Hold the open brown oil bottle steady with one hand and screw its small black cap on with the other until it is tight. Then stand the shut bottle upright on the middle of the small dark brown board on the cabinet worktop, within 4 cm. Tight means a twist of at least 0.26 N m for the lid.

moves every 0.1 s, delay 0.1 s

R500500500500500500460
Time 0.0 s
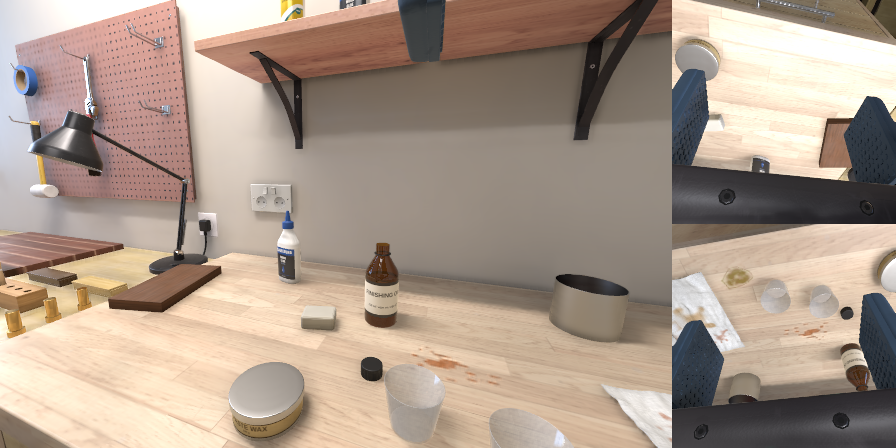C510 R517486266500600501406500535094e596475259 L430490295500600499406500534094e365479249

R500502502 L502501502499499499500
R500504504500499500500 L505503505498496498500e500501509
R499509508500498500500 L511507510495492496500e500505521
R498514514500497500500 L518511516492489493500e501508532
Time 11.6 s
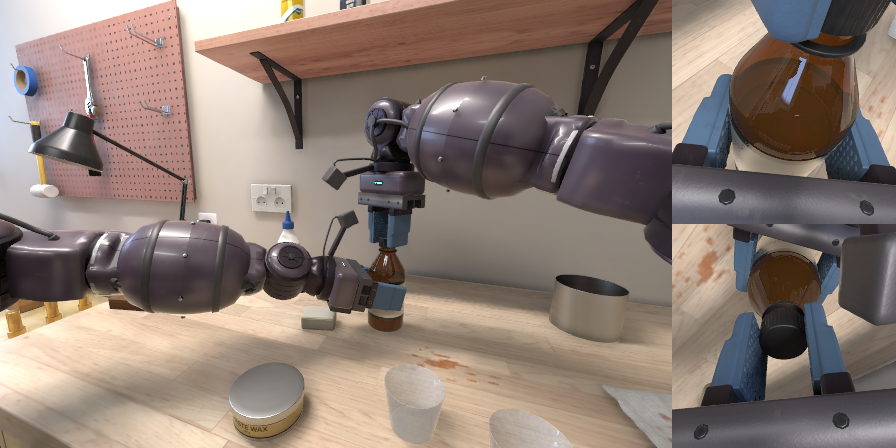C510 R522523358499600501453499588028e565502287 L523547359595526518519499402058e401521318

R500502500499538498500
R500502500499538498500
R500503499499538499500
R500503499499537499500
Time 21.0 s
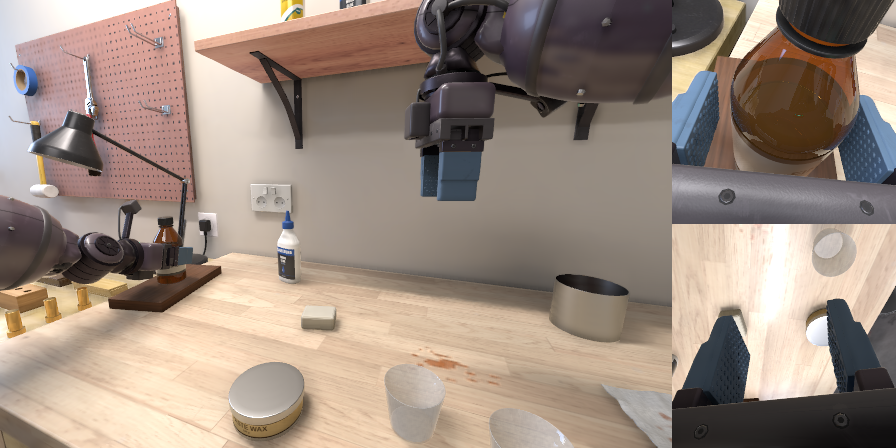C510 R532503330500600500496500400055e588483270 L404546409520526594598500479088e371498290

hold
L499500498
L498501493
L497499486
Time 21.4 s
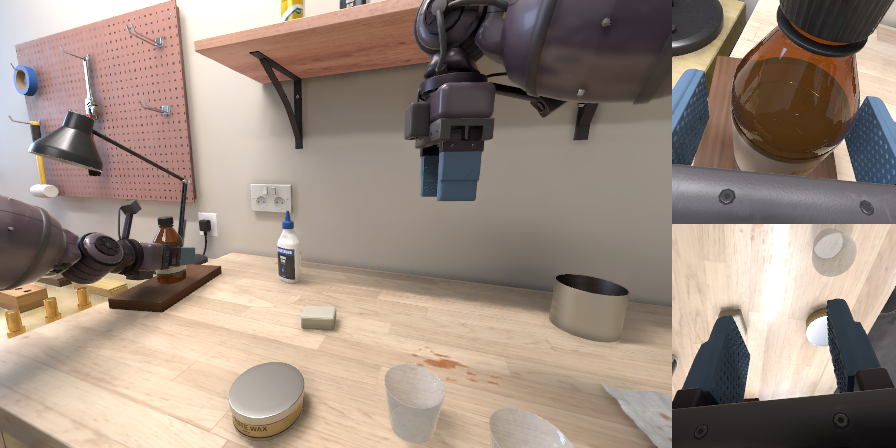C510 R532503330500600500496500400055e588483270 L403546409520526594598500479094e370498289

L495495477
L493489469
L492484462
L491481461e503469466
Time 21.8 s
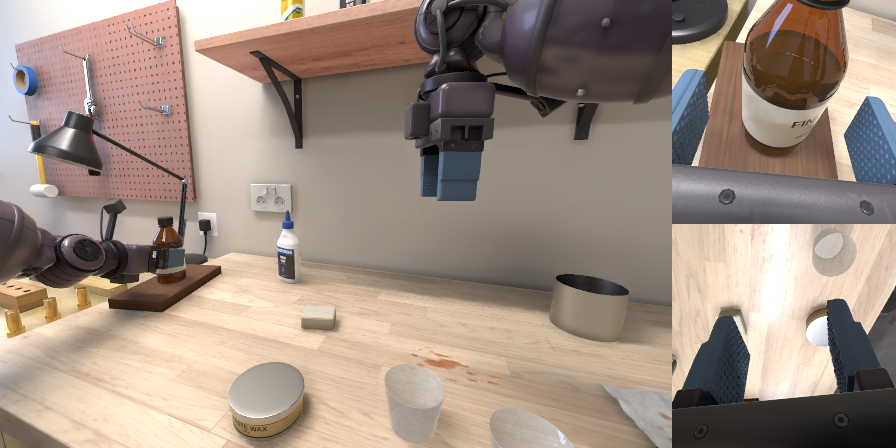C510 R532503330500600500496500400055e588482270 L401544400521526594598500479094e369492282

L492481465e503474466
L494485473499500500500e499484471
L496490482e497493479
L498493491e497497488
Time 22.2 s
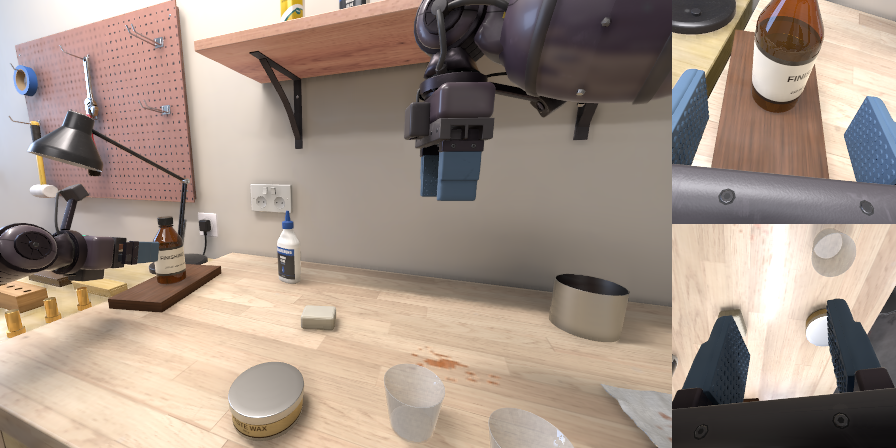C510 R532503330500600500496500400055e588483270 L398536385521526594598500479094e369481268

L499498497
L500500500
hold
hold
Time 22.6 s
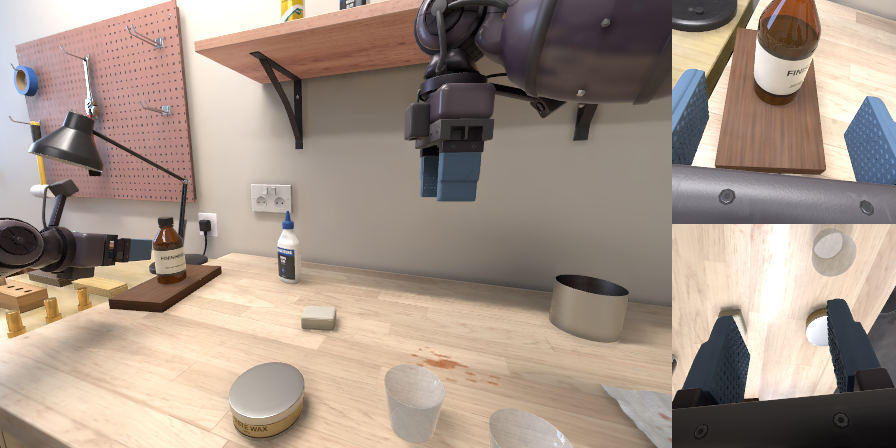C510 R532503330500600500496500400055e588483270 L397535382521526594598500479094e368481265

L500499500
hold
L500499500
L501499500
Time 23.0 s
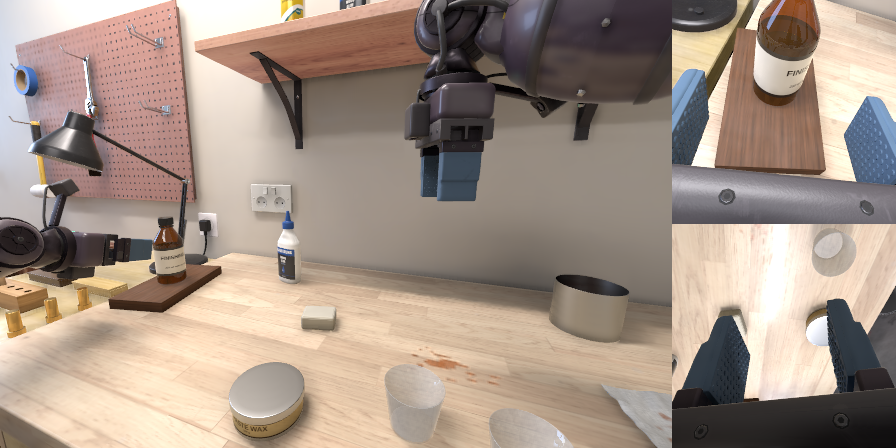C510 R532503330500600500496500400055e588483270 L398534382521526594598500479094e368481265

hold
hold
hold
hold
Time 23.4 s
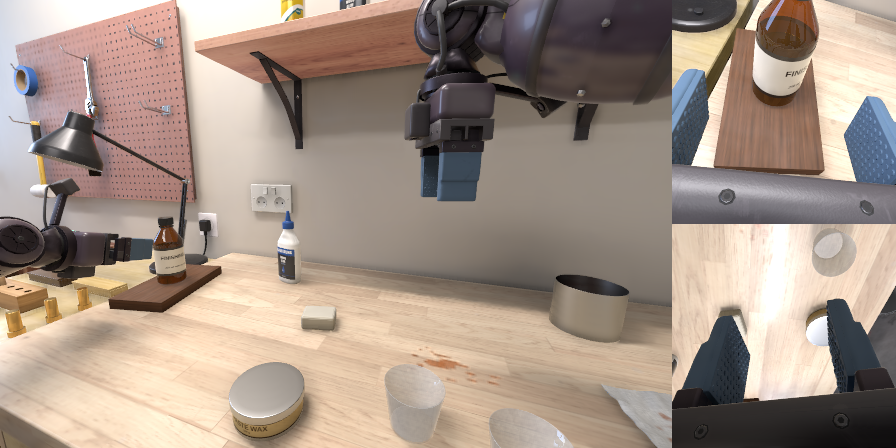C510 R532503330500600500496500400055e588483270 L398534382521526594598500479094e368480265

hold
hold
hold
hold
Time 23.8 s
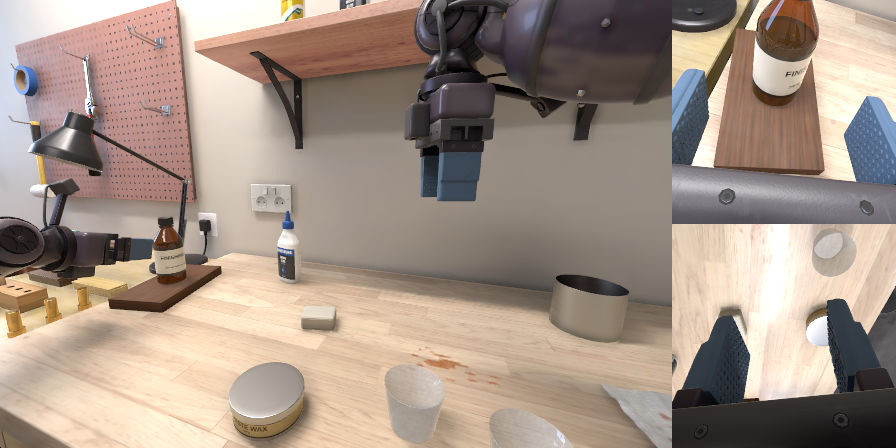C510 R532503330500600500496500400055e588483270 L398534382521526594598500479094e368480265

done
